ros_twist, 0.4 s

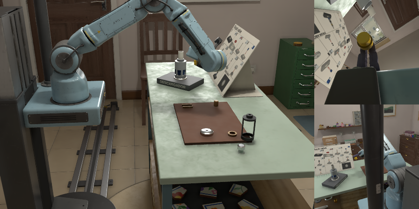R 612 134 197, -11 98 -18, -89 -2 45, 6. Base. Camera 328 -1369 612, 6 92 -39, 100 -7 -1

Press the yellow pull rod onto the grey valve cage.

twist: {linear: {x: -0.126, y: 0.182, z: 0.060}, angular: {x: 1.02, y: -0.58, z: 0.08}}
gripper: {position: 0.000}
cmd_vel: {linear: {x: 0.000, y: 0.000}, angular: {z: 0.000}}
